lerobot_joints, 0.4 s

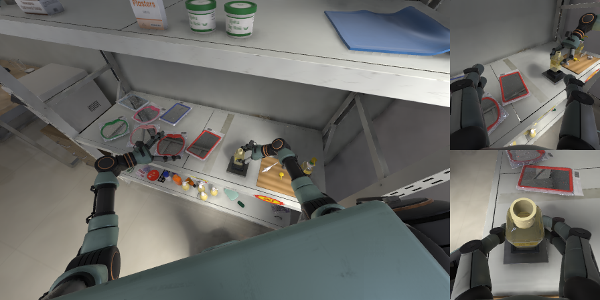R joints 10 18 73 66 -65 14, 563 -222 123, 41 64 -64, 84 -54 0, 47, tips 0 -32 145, 12 32 146, -12 32 146. L joints 15 13 80 84 -69 4, 599 121 282, 42 -87 -25, -91 -40 -14, 126, tips 0 75 145, 12 -74 147, -12 -74 147. Torso joints 861. Base. Camera 125 -19 833, 57 -15 -81, -25 -97 0
{"right_j1.pos": 10.4, "right_j2.pos": 17.8, "right_j3.pos": 72.9, "right_j4.pos": 66.2, "right_j5.pos": -65.1, "right_j6.pos": 13.6, "right_grip.pos": 37, "right_thumb_x.pos": 0.0, "right_thumb_y.pos": -32.4, "right_thumb_z.pos": 145.1, "right_index_x.pos": 11.5, "right_index_y.pos": 31.9, "right_index_z.pos": 146.4, "right_middle_x.pos": -11.5, "right_middle_y.pos": 31.9, "right_middle_z.pos": 146.4, "left_j1.pos": 15.4, "left_j2.pos": 12.7, "left_j3.pos": 80.4, "left_j4.pos": 84.3, "left_j5.pos": -69.0, "left_j6.pos": 4.2, "left_grip.pos": 100, "left_thumb_x.pos": 0.0, "left_thumb_y.pos": 75.1, "left_thumb_z.pos": 145.4, "left_index_x.pos": 11.5, "left_index_y.pos": -74.1, "left_index_z.pos": 146.5, "left_middle_x.pos": -11.5, "left_middle_y.pos": -74.1, "left_middle_z.pos": 146.5, "t1.pos": 861.4, "forward.pos": 0.0, "left.pos": 0.0, "turn_left.pos": 0.0}

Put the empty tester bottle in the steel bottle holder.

{"right_j1.pos": 10.8, "right_j2.pos": 15.5, "right_j3.pos": 74.5, "right_j4.pos": 56.2, "right_j5.pos": -67.1, "right_j6.pos": 18.2, "right_grip.pos": 26, "right_thumb_x.pos": 0.0, "right_thumb_y.pos": -17.1, "right_thumb_z.pos": 141.1, "right_index_x.pos": 11.5, "right_index_y.pos": 19.5, "right_index_z.pos": 144.1, "right_middle_x.pos": -11.5, "right_middle_y.pos": 19.5, "right_middle_z.pos": 144.1, "left_j1.pos": 15.4, "left_j2.pos": 12.7, "left_j3.pos": 80.4, "left_j4.pos": 84.3, "left_j5.pos": -69.0, "left_j6.pos": 4.2, "left_grip.pos": 100, "left_thumb_x.pos": 0.0, "left_thumb_y.pos": 75.2, "left_thumb_z.pos": 145.4, "left_index_x.pos": 11.5, "left_index_y.pos": -74.1, "left_index_z.pos": 146.5, "left_middle_x.pos": -11.5, "left_middle_y.pos": -74.1, "left_middle_z.pos": 146.5, "t1.pos": 861.4, "forward.pos": 0.0, "left.pos": 0.0, "turn_left.pos": 0.0}
